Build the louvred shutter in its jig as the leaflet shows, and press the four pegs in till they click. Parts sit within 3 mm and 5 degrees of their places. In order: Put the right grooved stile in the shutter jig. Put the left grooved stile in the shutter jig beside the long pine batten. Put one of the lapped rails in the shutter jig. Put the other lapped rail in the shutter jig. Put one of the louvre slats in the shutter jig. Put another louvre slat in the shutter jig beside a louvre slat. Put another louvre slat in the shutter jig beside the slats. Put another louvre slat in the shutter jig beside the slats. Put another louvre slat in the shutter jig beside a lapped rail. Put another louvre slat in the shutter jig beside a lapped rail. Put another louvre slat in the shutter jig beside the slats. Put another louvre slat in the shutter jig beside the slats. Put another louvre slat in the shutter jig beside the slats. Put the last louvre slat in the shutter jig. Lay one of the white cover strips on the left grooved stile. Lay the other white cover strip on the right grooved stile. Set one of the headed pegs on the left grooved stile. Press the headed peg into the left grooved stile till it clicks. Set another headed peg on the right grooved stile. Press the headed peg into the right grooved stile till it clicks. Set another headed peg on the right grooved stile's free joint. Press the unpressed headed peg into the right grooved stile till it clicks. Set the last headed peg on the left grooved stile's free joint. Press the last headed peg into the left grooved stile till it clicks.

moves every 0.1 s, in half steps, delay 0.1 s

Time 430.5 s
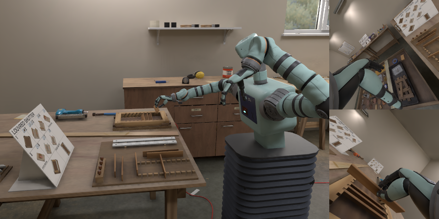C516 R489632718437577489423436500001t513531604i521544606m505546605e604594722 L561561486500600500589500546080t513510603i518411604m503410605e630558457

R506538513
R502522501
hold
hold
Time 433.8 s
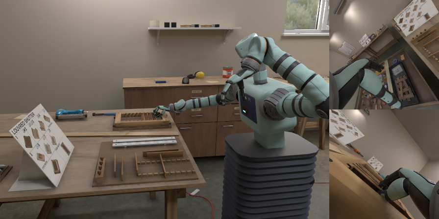C516 R484649720435576493424435499001t513531605i521544606m505546605e601616715 L561561486500600500589500546080t513510603i518411604m503410605e630558457

Rt501504499i499498499m500498499
Rt500499500i500501500m500501500
Rt500499500i500501500
Rt500498500i500502500m500502500
Rt500498500i500502500m500502500
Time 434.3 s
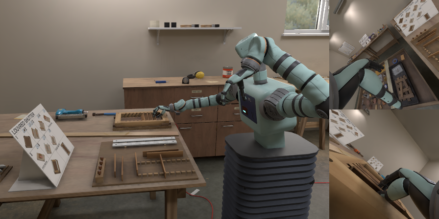C516 R484649720435576493424435499004t513530605i521546606m505547606e601616715 L561561486500600500589500546080t513510603i518411604m503410605e630558457

Rt500495500i500506500m500505500
R502496499t500494500i500506500
Rt500494500
Rt500494500i499502500
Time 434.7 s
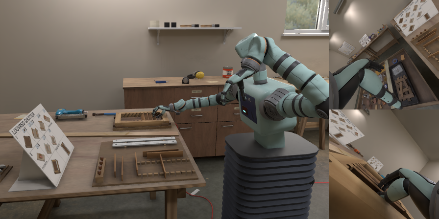C516 R484649720435576493424435499011t513527605i521551606m505552606e601616715 L561561486500600500589500546080t513510603i518411604m503410605e630558457

hold
R513488501
R523474502t500494500
R523450502
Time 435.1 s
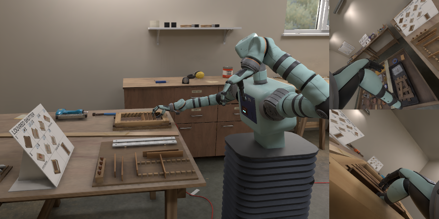C516 R485648720435576493424435499015t513526604i520553606m505553606e601615716 L561561486500600500589499546080t513510603i518411604m503410605e630558457

R518430497501498502500t500499500
R510420470501488498500t500504500
R507420436502478491500
R508448402504468486500
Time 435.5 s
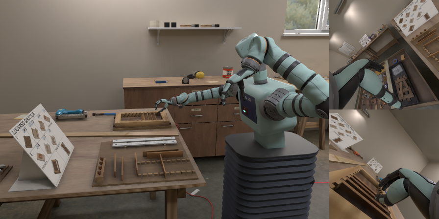C516 R489635718436576491424435496018t513522604i520553606m505553606e605602721 L561561486500600500589500546080t513510603i518411604m503410605e630558457

R511478376506460484500
R512492366505456482500
R512496364505454482500
R512496366508454483500
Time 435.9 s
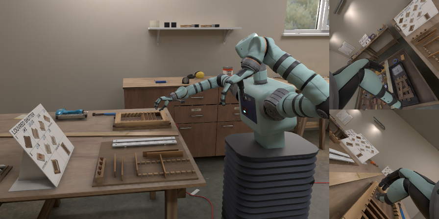C516 R491629693449584478421445472015t513525604i520553606m505553606e599584722 L561561486500600500589500546080t513510603i518411604m503410605e630558457

R512494370510456485500e433462483
R514492372510456485500e433482481
R513492368513456486500e430506480 Le500500500
R512494364515454487500
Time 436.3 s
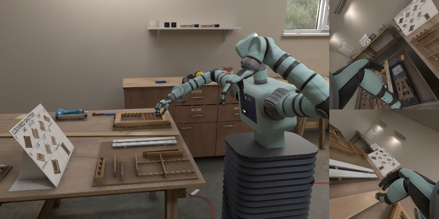C516 R493629667466590472428456447015t513526604i520553606m505553606e586576719 L561561486500600500589500546080t513510603i518411604m503410605e630558457

R511494362515454487500
R511494362516456489500
R513494361517456493500
R513494361517454493500
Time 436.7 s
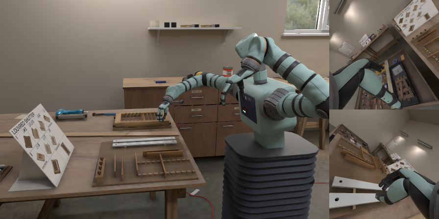C516 R496629633487596475450471418015t513526604i520553606m505553606e567582711 L561561486500600500589500546080t513510603i518411604m503410605e630558457

R513494361519456495500
R513494361520456497500
R514494363518456499500
R515502369517458501500
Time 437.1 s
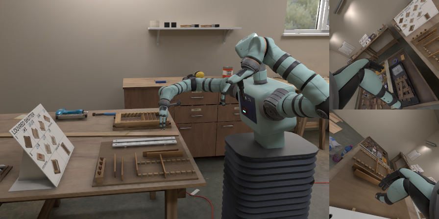C516 R499629603498599487481486403015t513526604i520553606m505553606e545587691 L561561486500600500589500546080t513510603i518411604m503410605e630558457

R516514377515460502500
R512538409511470501500
R508562448506484500500
R505562480502494501500
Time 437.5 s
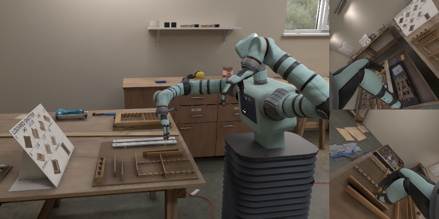C516 R502634577500600499510499401015t513526604i520553606m505553606e532588665 L561562485500600500589500546080t513510603i518411604m503410605e631558457

R501548498
R501526502
hold
hold
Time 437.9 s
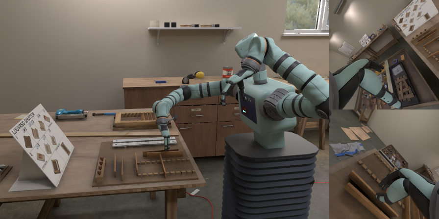C516 R502645574500600500513500401015t513526604i520553606m505553606e532593660 L561561486500600500589500546080t513510603i518411604m503410605e631558457

hold
hold
hold
R501498504
R502498506
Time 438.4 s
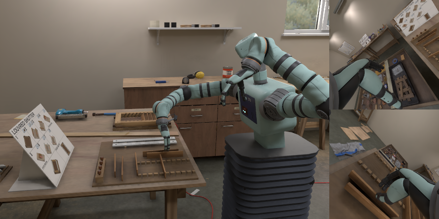C516 R502645574500600500513500401015t513526604i520553606m505553606e532593660 L561561486500600500589500546080t513510603i518411604m503410605e631558457

hold
hold
R507508502i500499499
R511520501t500501500
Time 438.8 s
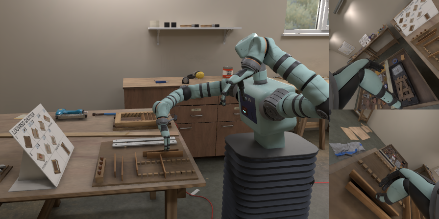C516 R502645574500600500513500401015t513526604i520553606m505553606e532594661 L561561486500600500589500546080t513510603i518411604m503410605e631558457

R509526502m500499500
R505526503
R503514503
hold
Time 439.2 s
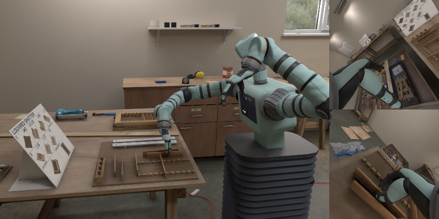C516 R503651574500600500513500401013t513526604i520552605m505552606e532597661 L561561486500600500589500546080t513510603i518411604m503410605e631558457

hold
R502496501
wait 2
R502496499
hold
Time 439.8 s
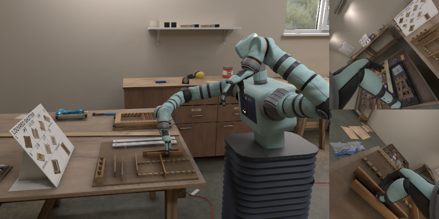C516 R504651574500600500513500401013t513526604i520552605m505552606e532597661 L561561486500600500589500546080t513510603i518411604m503410605e631558457

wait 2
Rt500504500i500497500m500494499
hold
Ri500497501m500494500
Rt500504500i500496500m500495500
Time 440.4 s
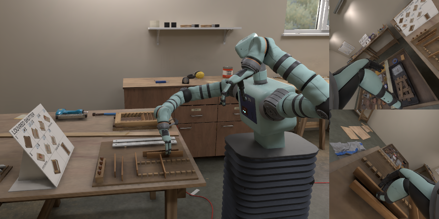C516 R504651574500600500513500401007t513529604i520550605m505548605e532597661 L561561486500600500589500546080t513510603i518411604m503410605e631558457

Rt500499500i500495500m500501500
Ri500494500m500501500
Ri500495500
Rt500506499i500499499m500496499
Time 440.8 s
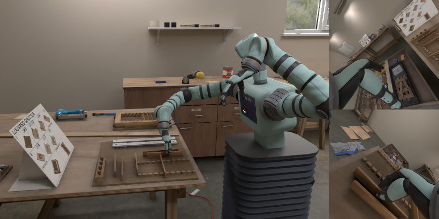C516 R504651574500600500513500401005t513529605i520546606m506547605e532597661 L561561486500600500589500546080t513510603i518411604m503410605e631558457

Rt501512497i499498498m499494498
Rt501515495i499497497m499493497
R502490501t501513496
R502478501i498494498m500493497
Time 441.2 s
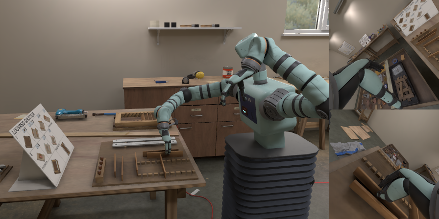C516 R504651574500600500513500401002t513531604i520545605m505545605e532597661 L561561486500600500589500546080t513510603i518411604m503410605e631558457

R503462503
R503450503t501511496
R502438501
R501424502
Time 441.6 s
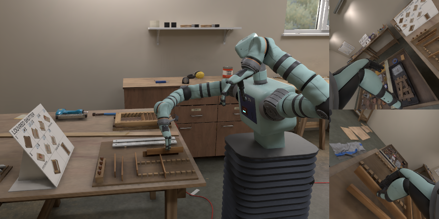C516 R504646574500600500512500401001t513531604i520546605m506545606e532593662 L561561486500600500589500546080t513510603i518411604m503410605e631558457

R501428502
R502446501
R502468501
R501486502
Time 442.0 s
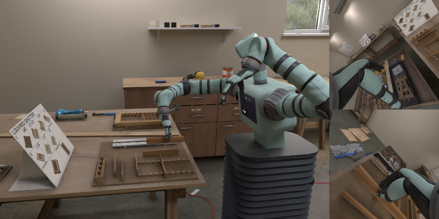C516 R504630574500600500513500401001t513531604i519545605m506545606e531585662 L561561486500600500589500546080t513510603i518411604m503410605e631558457

R501494504
hold
hold
hold
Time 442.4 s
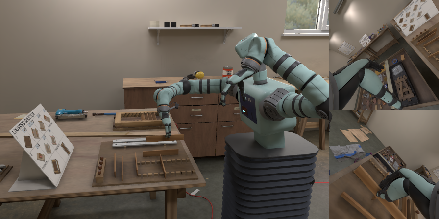C516 R504629574500600500513500401001t513531604i519545605m506545606e531585662 L561561486500600500589500546080t513510603i518411604m503410605e631558457

R501498518498506501500
R499498542494512502500
R499496577488522501500
R499496608485530500500
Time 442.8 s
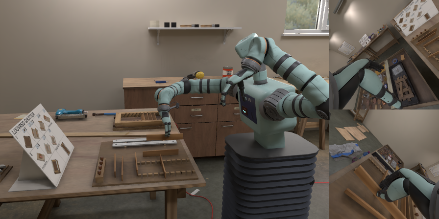C516 R503629580499600497506497400001t513531604i519545605m506545606e532585668 L561562485500600501589499546080t513510603i518411604m503410605e631558457

R499498629482536501500
R496498636480540503500
R497498638482540503500e595488611
R498500635483540505500e599476593
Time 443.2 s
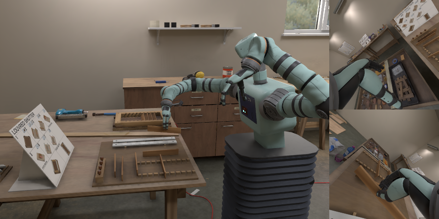C516 R502628608494598483477482404001t513531604i519545605m506545606e548587695 L561561486500600500589500546080t513510603i518411604m503410605e631558457

R498500635483542507500
R498500635483542507500
R498500635484540509500
R497500632484538511500
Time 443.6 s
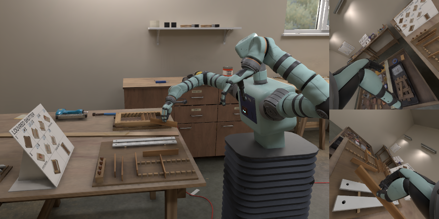C516 R501628638482595474450468419001t513531604i519546605m506545605e571580713 L561561486500600500589500546080t513510603i518411604m503410605e631558457

R496498611489534511500
R497500592493530510500
R498502584492526508500
R500500589492528508500
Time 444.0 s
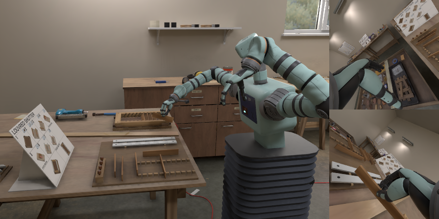C516 R500629661468591472435458437001t513531604i519546605m506545605e587572719 L561561486500600500589500546080t513510603i518411604m503410605e630558457

R500498604491532513500
R501498616492536515500
R500498629492540517500
R500500633493542519500
